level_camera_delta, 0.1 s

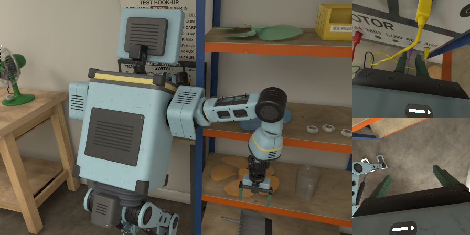R 330 898 966, 1 100 -1, 93 -1 -37, 110. L 63 647 1608, 20 74 64, 96 -1 -29, 24. Base. Camera 1611, -1 44 90, 100 3 0

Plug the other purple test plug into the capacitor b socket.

R500500500 L488482458500509501500 B500500500
